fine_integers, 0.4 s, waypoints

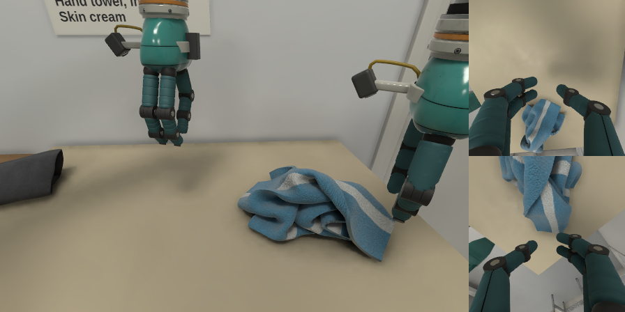R 394 -209 892, 4 -3 -100, 76 -65 5, 29, tips 0 -24 145, 12 23 147, -12 23 147. L 532 68 923, -2 2 -100, 97 -24 -3, 30, tips 0 24 145, 12 -23 147, -12 -23 147. Base. Head -3 29. Camera 199 -5 1056, 88 -4 -48, -5 -100 0
39428,-20884,89221,28069,13009,423,2945,0,-2366,14548,1152,2293,14695,-1152,2285,14685,53223,6770,92323,-24495,-19133,35,2964,0,2389,14550,1151,-2295,14655,-1152,-2275,14665,0,0,0,-506,4985

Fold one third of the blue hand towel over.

39381,-20606,88379,27859,13179,506,2942,0,-2399,14557,1152,2281,14701,-1151,2263,14718,52471,-7425,87822,-27943,-12837,359,2969,0,2401,14557,1152,-2284,14661,-1152,-2304,14674,0,16,0,-496,4984
